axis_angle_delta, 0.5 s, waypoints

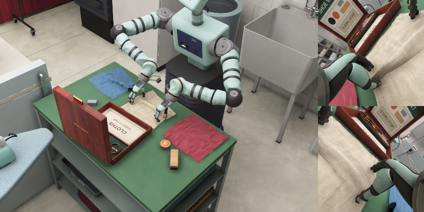R 505 -36 812, 1 0 -100, 100 -6 1, 80, tips 12 -7 104, 17 85 105, 3 86 105. L 516 160 813, 1 0 -100, -100 6 -1, 37, tips 12 -15 104, 18 -65 105, 4 -64 105. Base. Camera 1519 1047 2100, -55 -50 -67, -70 72 4

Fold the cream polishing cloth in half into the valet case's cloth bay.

right position: 0.1 -0.1 -0.5; rotation: -0.01 1.00 -0.09 0.2; gripper: 5.6; thumb: 0.0 1.0 0.1; index: 0.0 -1.8 0.0; middle: 0.0 -0.3 0.1
left position: 0.0 0.0 -0.4; rotation: -0.43 0.90 -0.03 0.1; gripper: 1.8; thumb: 0.1 -0.5 0.0; index: 0.0 0.7 0.0; middle: 0.0 0.1 0.0
base: 0.0 0.0 0.0
